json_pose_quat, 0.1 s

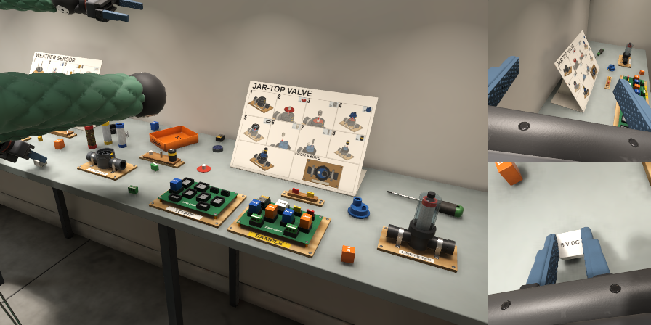R 418 292 36, 68 24 -70, 34 -94 0, 26. L 744 157 482, 63 -76 -16, -77 -60 -21, 110. Base. Camera 137 -977 577, 62 64 -44, 72 -69 1
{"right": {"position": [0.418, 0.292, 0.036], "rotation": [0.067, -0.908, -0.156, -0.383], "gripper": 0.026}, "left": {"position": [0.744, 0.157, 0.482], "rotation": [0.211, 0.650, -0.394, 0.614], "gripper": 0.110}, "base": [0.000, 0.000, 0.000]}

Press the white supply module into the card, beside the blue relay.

{"right": {"position": [0.421, 0.287, 0.080], "gripper": 0.000}}
